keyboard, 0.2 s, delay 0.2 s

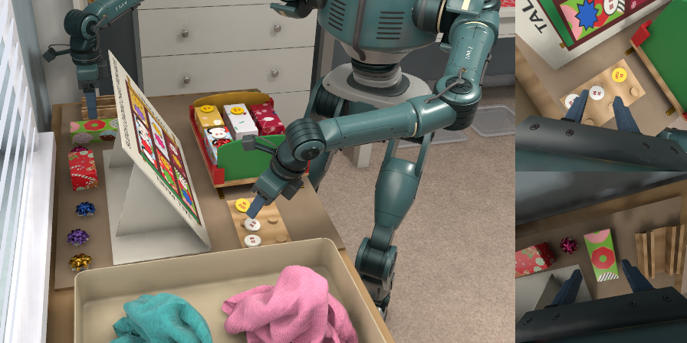R -383 715 1312, 0 100 -1, -24 1 97, 72. L 31 741 964, -36 91 23, 52 -1 85, 45. Base. Camera 817, 2 56 83, 100 -4 0

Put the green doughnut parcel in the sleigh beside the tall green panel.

-
